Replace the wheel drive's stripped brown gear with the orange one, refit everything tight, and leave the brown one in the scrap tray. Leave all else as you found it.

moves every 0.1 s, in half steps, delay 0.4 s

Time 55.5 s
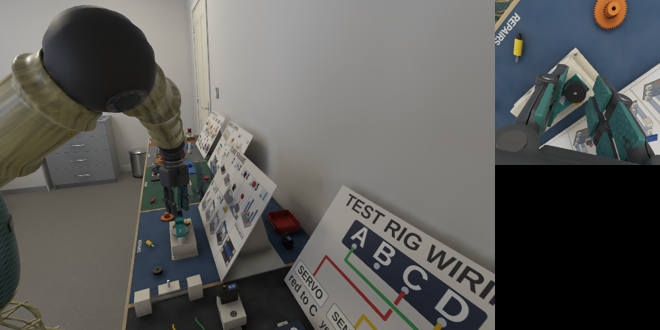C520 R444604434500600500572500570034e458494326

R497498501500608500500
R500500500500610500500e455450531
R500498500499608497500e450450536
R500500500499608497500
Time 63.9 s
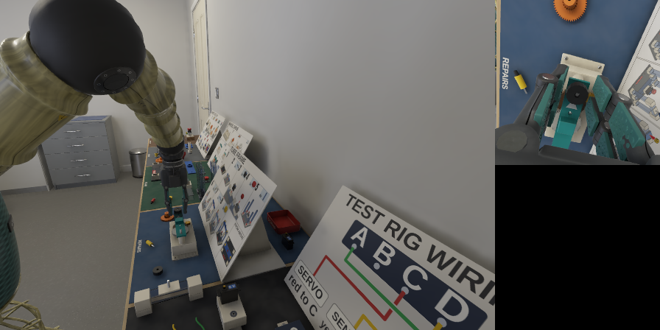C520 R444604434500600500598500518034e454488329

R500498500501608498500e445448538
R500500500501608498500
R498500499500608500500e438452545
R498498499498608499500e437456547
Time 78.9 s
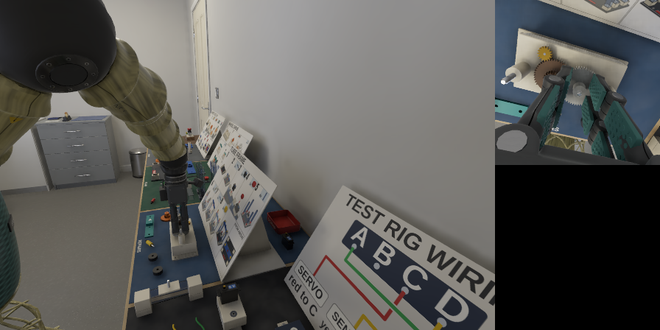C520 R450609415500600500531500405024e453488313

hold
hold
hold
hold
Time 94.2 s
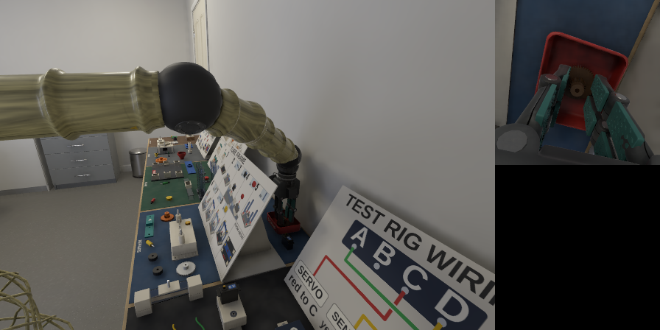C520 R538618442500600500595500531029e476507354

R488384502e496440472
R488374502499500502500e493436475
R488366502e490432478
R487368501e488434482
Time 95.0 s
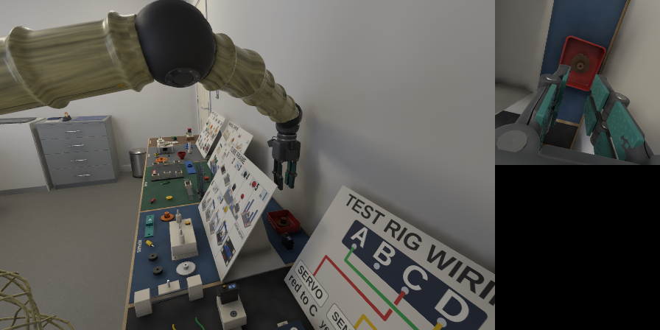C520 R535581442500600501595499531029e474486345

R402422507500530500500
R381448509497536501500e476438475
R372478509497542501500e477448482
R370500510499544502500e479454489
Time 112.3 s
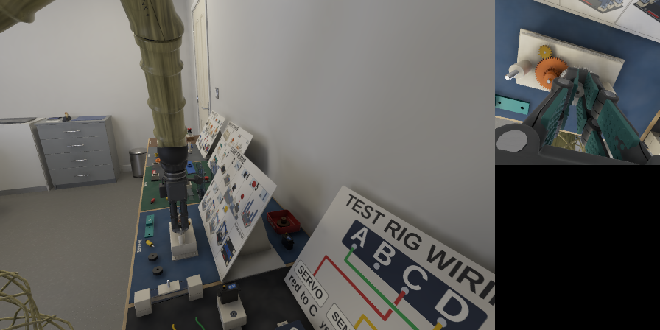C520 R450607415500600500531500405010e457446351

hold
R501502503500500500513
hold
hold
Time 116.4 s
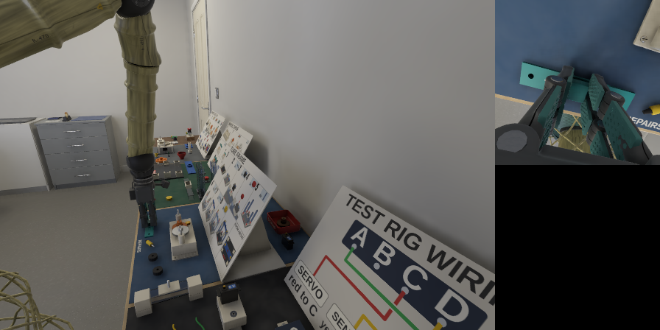C520 R414622442500600500531500405021e437454401

R515416489e523450419
R538412477e533452395
R559422462e541462381
R577440452e547478379
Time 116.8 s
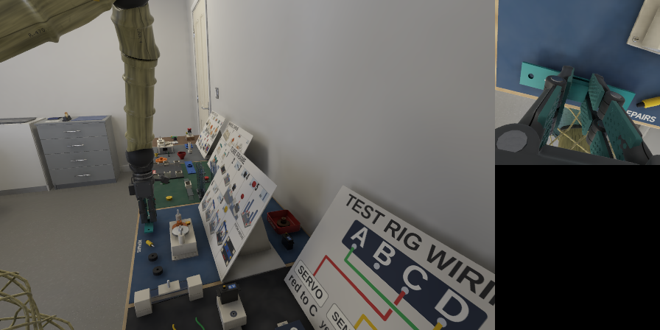C520 R414618442500600500531500405021e437450398

R587460443e544490384
R593476439e542502390
R592486441e535508400
R578496453e527512425
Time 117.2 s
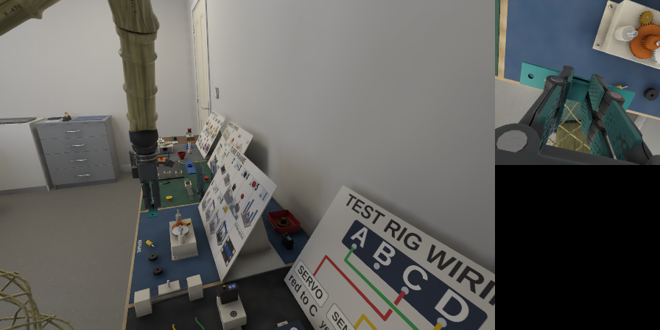C520 R423598436500600501531501405021e443440377

R559508464e519514454
R531520483
R509524495
R499514502
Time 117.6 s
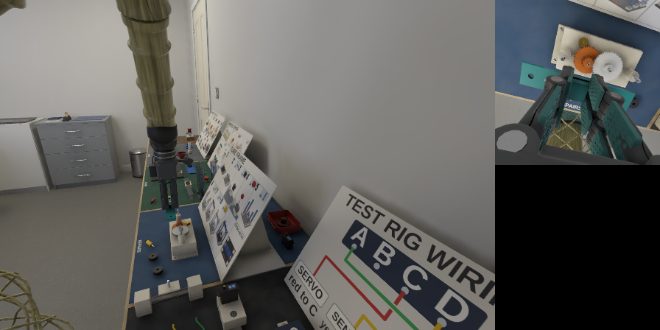C520 R443593423499600500531501405021e452440353

hold
hold
R500506500500498500500
R499514502
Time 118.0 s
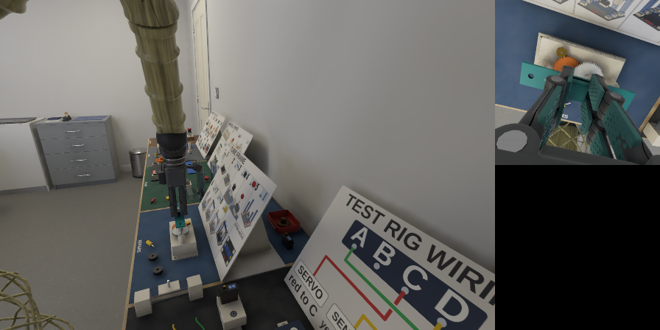C520 R449597419500600500531500405021e455443348

R499518502
R500518500
R500512500
hold
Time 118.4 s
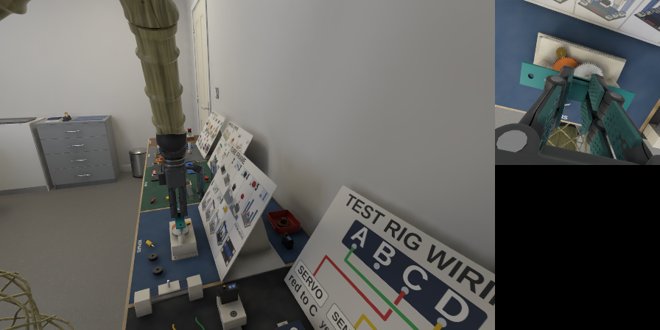C520 R449598419500600500532500405021e455443349

hold
hold
R500508500e506508500
R500516500
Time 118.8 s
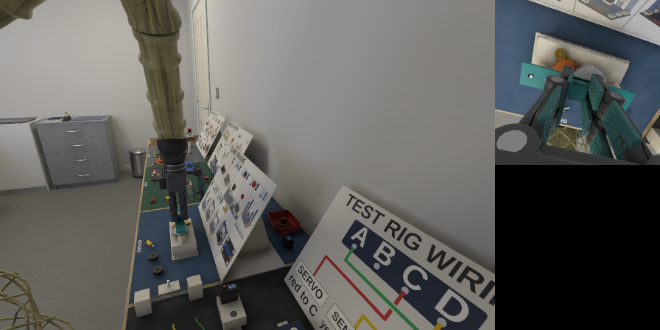C520 R449602419500600500531500405021e456445352

R500520500
R500516500
R500508500
hold
hold
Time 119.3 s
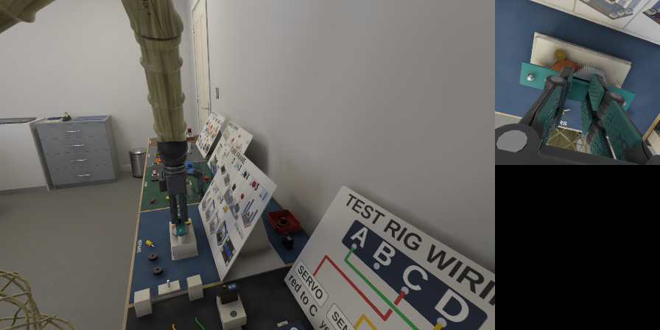C520 R449604419500600500531500405021e457446352

R499502502500500500519
hold
hold
hold
R500490500
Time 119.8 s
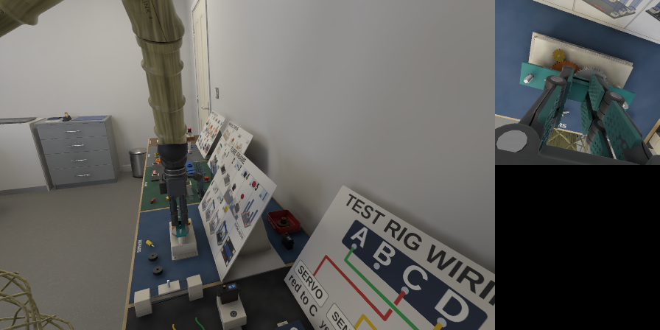C520 R449605419500600500532500405021e457447354

R500474500
R494464493500480500506
R483464478500446500500e506492444
R473478461500420500500e512502436
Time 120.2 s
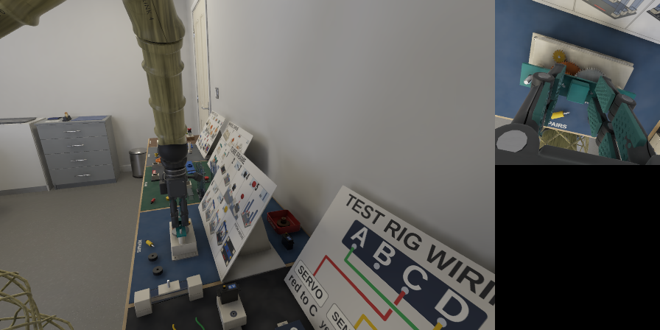C520 R449605419500600500531500405040e457447354

R464498446499410502500e512506444
R458512441499410502500e511510459
R456522440499410502500e511510468
R458530445500410500500e511516483
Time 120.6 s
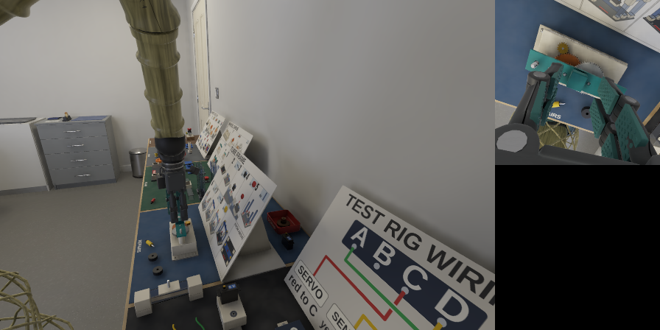C520 R447599418500600500548500413046e457444347

R464542450500408500500
R473546465499418502500
R484546480499432502500e513528525
R492534492500454500500
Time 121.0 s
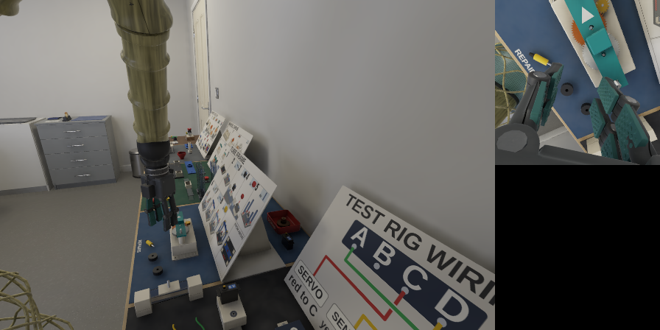C520 R440600407500600500589500454046e459446337

R497518497500480500500
hold
hold
R500498500
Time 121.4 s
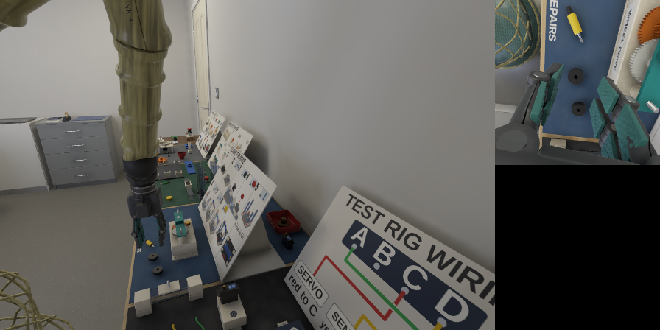C520 R433610398500600500597500522046e462451340

R500510500500500500494
R501530498
R501544498
R502544501
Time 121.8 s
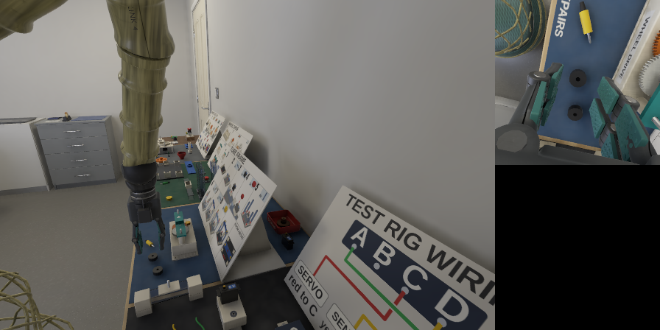C520 R433613397500600500595500531046e462452341

R500532500
R498514499
hold
hold
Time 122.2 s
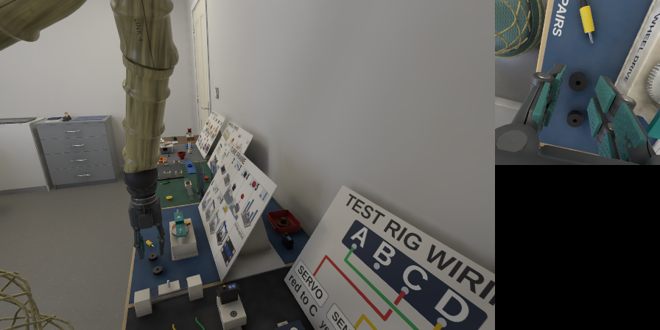C520 R433618397500600500595500531040e464457344

R499498502500500500473
hold
R500500500
Re503504493
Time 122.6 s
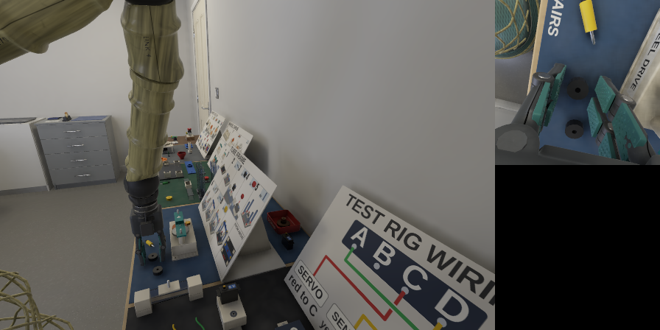C520 R433623397500600500595500531040e466461346

hold
hold
hold
hold
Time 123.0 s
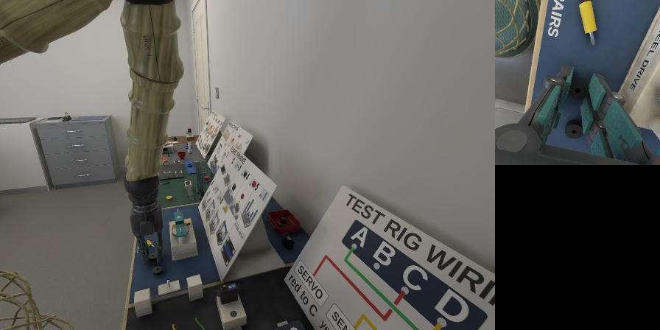C520 R433622397500600500595500531022e466461346

R500480500
R500460500500494500500
R500448504500464500500e471442501
R501448509500434500500e464436513
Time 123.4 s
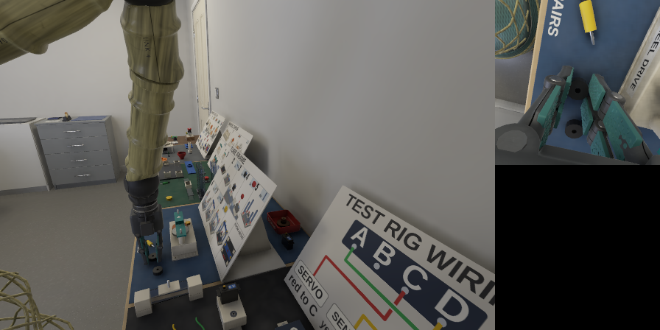C520 R433622397500600500595500531022e466461345

R504450517499418502500e463440515
R506456522497416501500e470454509
R508460527500416500500e478468500
R510464532500416500500e488482493
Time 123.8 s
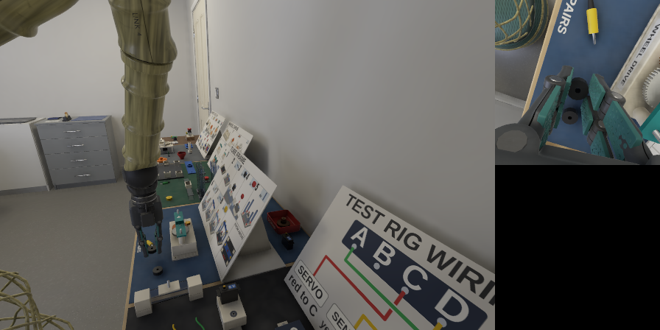C520 R433614397500600501588500547022e463454344

R510468539500416500500e498494488
R514472545499414502500e507504488
R515476552499410502500e513514490
R515478556502410501500e522532483
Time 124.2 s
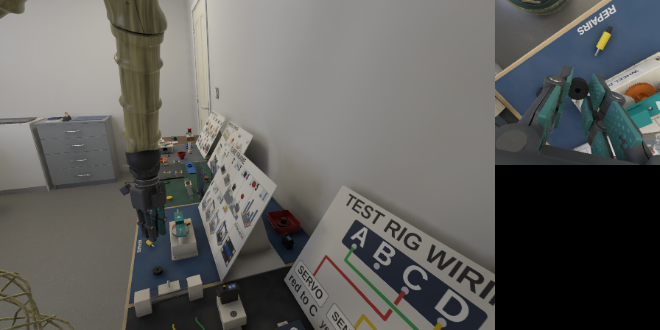C520 R435604402500600500543500590022e456443346

R516480561502408501500e527540483
R519482562502406501500e523538497
R519486562502404501500e522538500
R515488563502404501500e540572482
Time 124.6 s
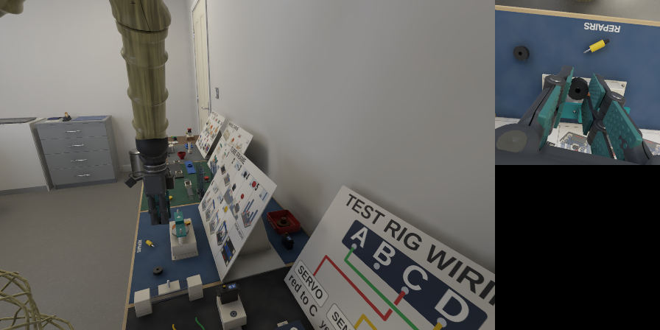C520 R438599412500600499480501598022e457444343

R514496556500406500500e541580485
R516506544502410501500e525556502
R508516527502442501500e512532512
R500522511500478500500e506518511
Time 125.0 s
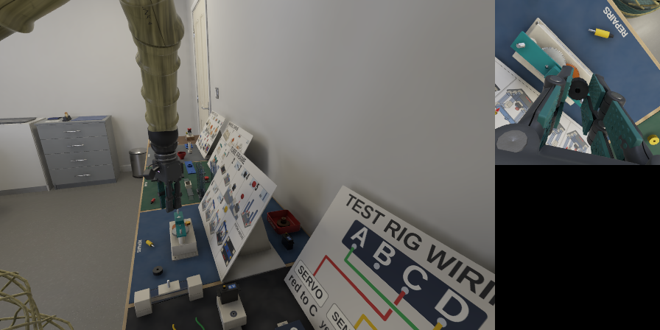C520 R442595426500600500421500562022e462452342

R497516501
hold
hold
hold
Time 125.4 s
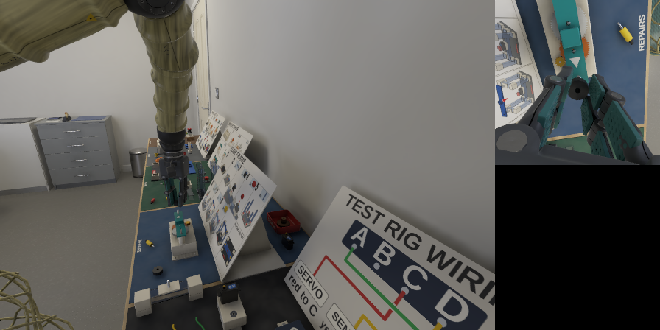C520 R444597433500600500401500515022e468465341

R498506499
R497514497
R500520496
R501520498
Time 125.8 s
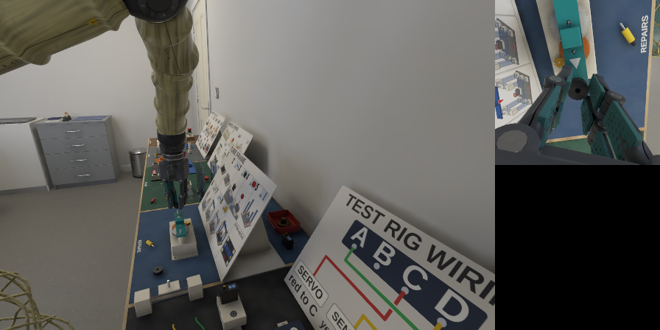C520 R444598433500600500401500514022e468466343

R500514500
hold
hold
hold
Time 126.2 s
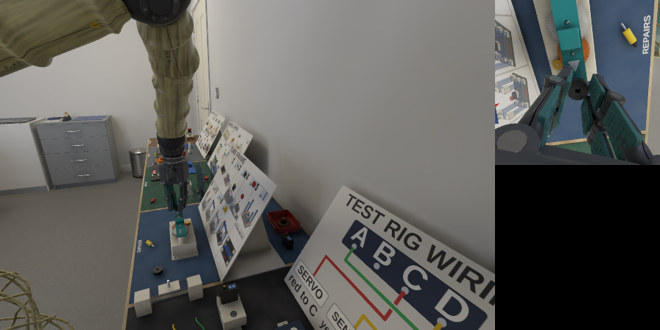C520 R444601433500600500401500514022e469467343

R500506500
R500512500500506500500
R501510498500542500500e500502506
R501510498500582500500e496494509
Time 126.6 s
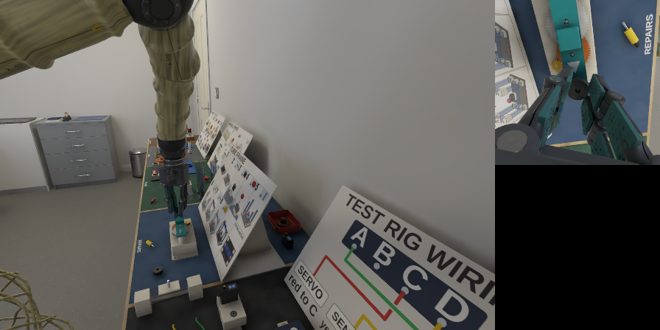C520 R444602433500600500401500514022e469468344

R501510498500600500500e495490513
R501510498499602497500e493488517
R501510498499604497500e492488518
R499510497498604499500e490486520
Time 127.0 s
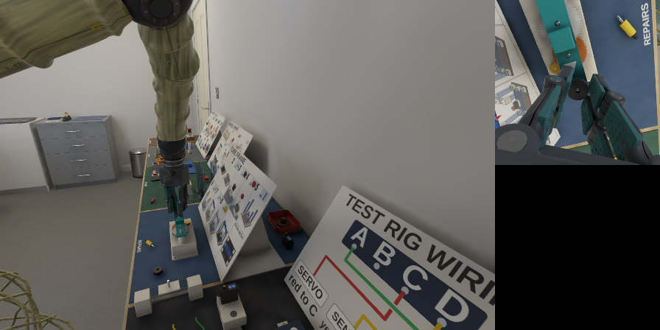C520 R444603433500600500406500534022e469468345

R498510499498604499500e488482523
R498510499498604499500e487482525
R498510499498606499500e485478526
R500510500498608499500e484478528
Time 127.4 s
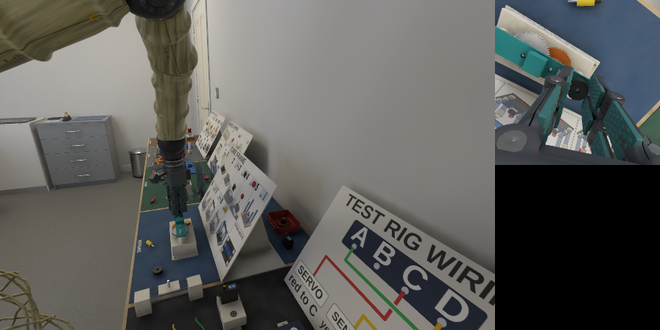C520 R444603433500600500456500590022e467464347

R500510500498610499500e483478530
R500510500498608499500e479476535
R500510500498608499500e476474537
R500510500498610499500e474472541
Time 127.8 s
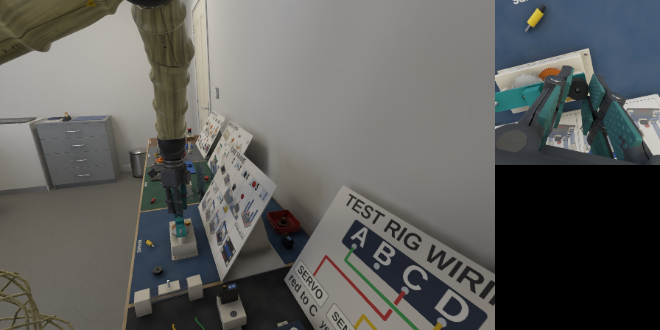C520 R444603433500600500531500595022e464460351

R500510500498610499500e471472544
R500510500498610499500e467470549
R503510499496610498500e462470554
R503510499496608498500e459468557
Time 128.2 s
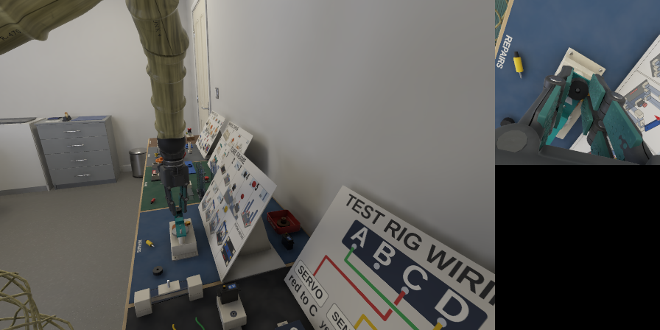C520 R444603433499600501590500544022e460454356

R503510499497608497500e453468560
R503510499497610497500
R503510497499610497500
R503510497497610497500e443474569
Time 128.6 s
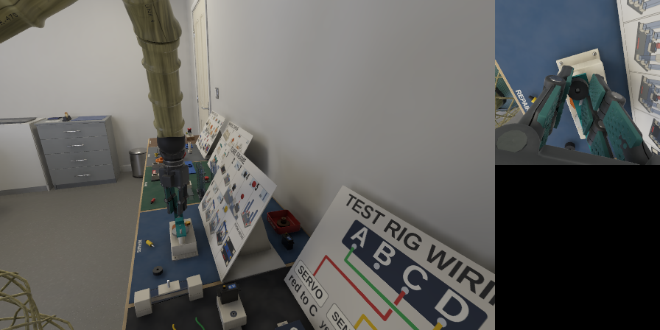C520 R444603433499600500594501466022e454447364

R503510497496610498500e446480566
R504510495498610499500e444484566
R504510495496610498500e446488562
R504510495496610498500e447492558
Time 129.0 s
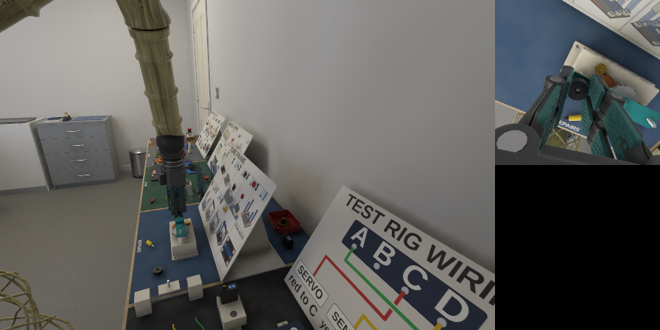C520 R444603433500600501540501409022e443439376

R504510495496608498500e448494556
R504510495497608497500e452496553
R504510495497610497500e454500552
R505510493496610498500
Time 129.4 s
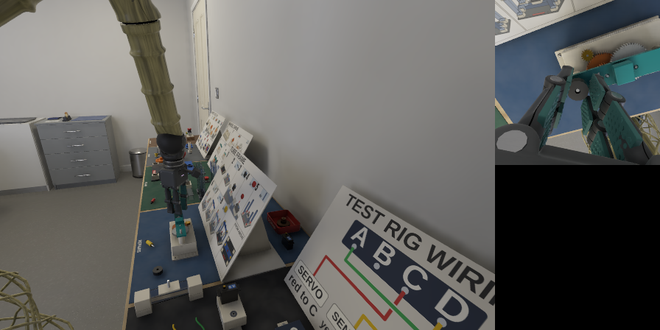C520 R444603433499600501462501408022e433435387

R505510493496608498500
R503510493496610498500
R503510493497582497500
R502510494497538497500
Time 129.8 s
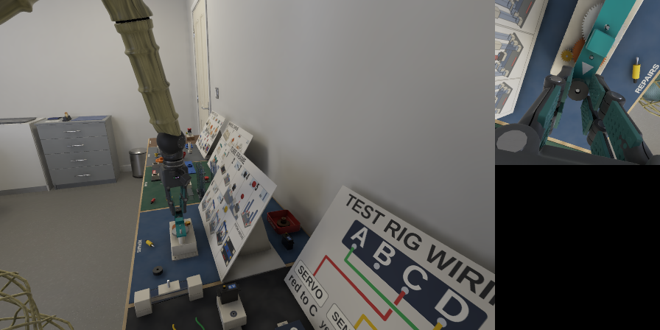C520 R444603433499600501407500463022e423433395

hold
R503510493498502499500
hold
R503510493498500499512
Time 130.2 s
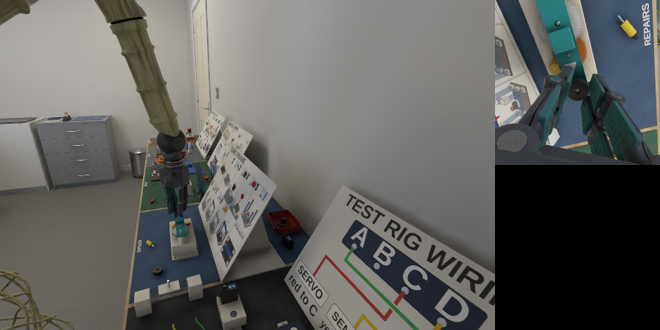C520 R444603433500600501404499527022e416432403

hold
hold
hold
hold
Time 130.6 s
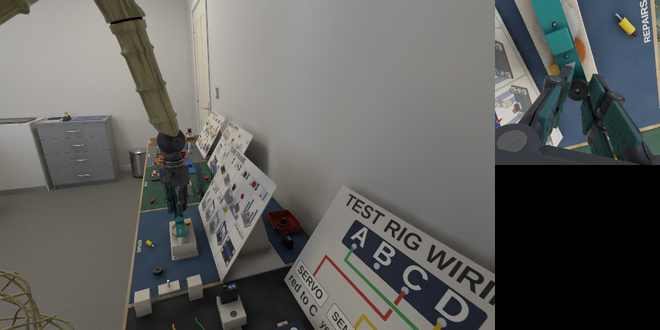C520 R444603433500600501404500529022e415432403

R499498502500472500500
R499500502500430500500e527500477
R500500500499402502500
R500500500499394502500
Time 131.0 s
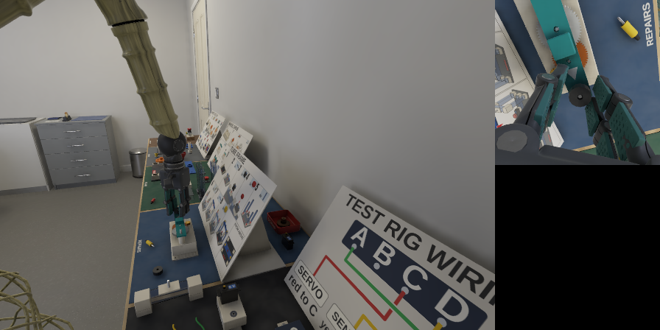C520 R444604432500600500404500529034e415433404

R500500500500392500500
R499500502502392501500e540506461
R499498502501392503500
R501500498501394503500e547510455
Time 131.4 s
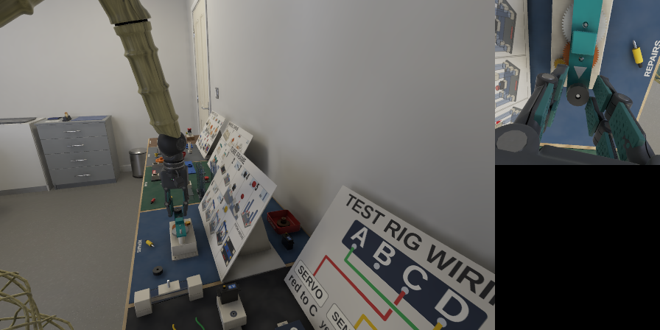C520 R444604433500600500403500475034e420433400

R500500500500396500500e549512456
R497500501500394500500
R499500502499392502500
R500500500501392503500
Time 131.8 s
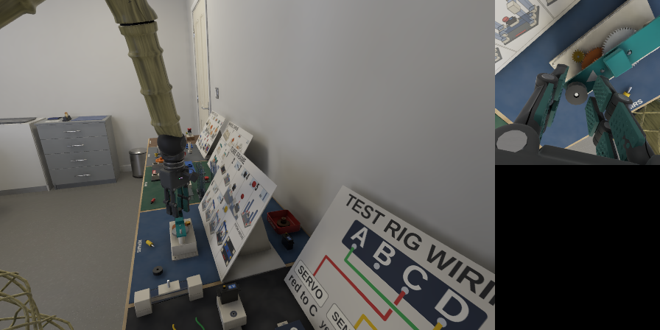C520 R444604433500600500451500413034e428434392

R500500500501394503500e555528441
R498500499502394501500e553534442
R499500502500394500500
R497500501500394500500e548538448
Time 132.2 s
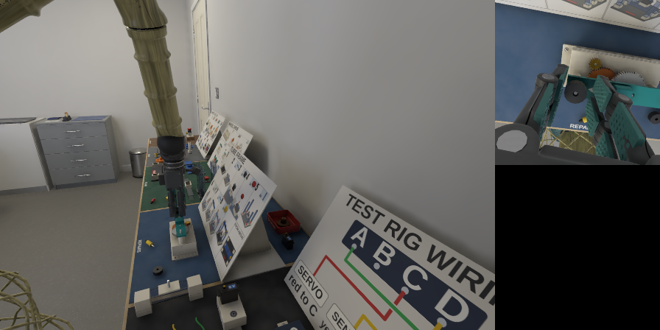C520 R444604433500600500519500402034e439438382

R499500502501392503500
R500500500501392503500
R500500500500392500500e531534461
R497500501500392500500
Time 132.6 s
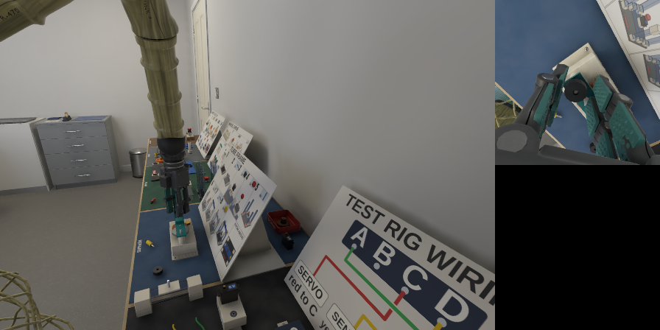C520 R444604433500600500589500454034e450444370

R497500501502394501500
R500500500502394501500e524530469
R500500500500394500500
R500500500499392502500e519528475
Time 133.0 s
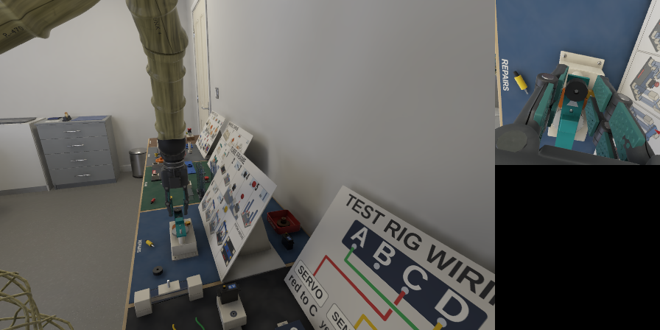C520 R444604433500600500595500533034e458452360

R498498504499394502500e519528475
R497500501502396501500
R500500500502398501500e512520481
R498500499500398500500
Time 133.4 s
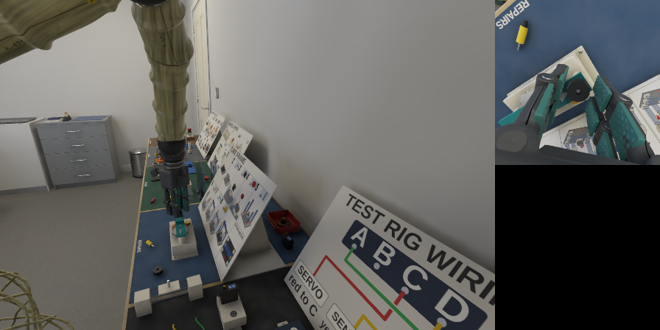C520 R444604433500600500543500590034e463458353

R500500500500398500500e511518485
R499500502499398502500e514522482
R499500502499398502500
R500500500502398501500e508516486
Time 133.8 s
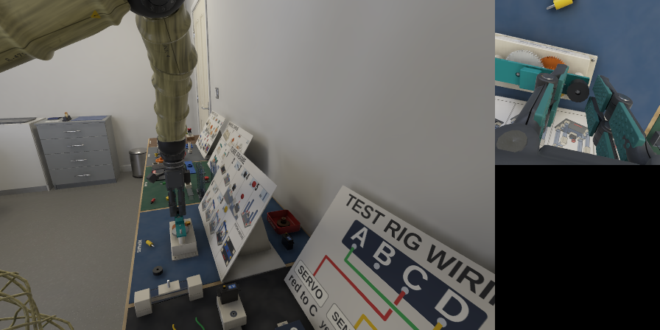C520 R444604433500600500467500594034e467464349

R498500499502410501500
R498500499500448500500
R499500502500484500500
R499500502
